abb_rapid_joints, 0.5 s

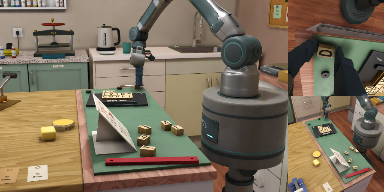R joints 61 41 96 9 52 -55, 320 -467 38, 4 19 -98, 22 96 19, 48. Torso joints 221. Base. Camera 817 1267 429, -28 -93 -24, -96 29 0
MoveAbsJ [61.5,40.7,96.0,9.3,51.7,-54.9], vmax, fine, tool0;
g_MoveTo 47.5;
Set_torso [221.4];
Set_base [0.0,0.0,0.0];

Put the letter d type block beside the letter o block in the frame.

MoveAbsJ [61.5,40.4,96.5,9.5,51.1,-55.1], vmax, fine, tool0;
g_MoveTo 33.1;
Set_base [0.0,-0.1,0.0];
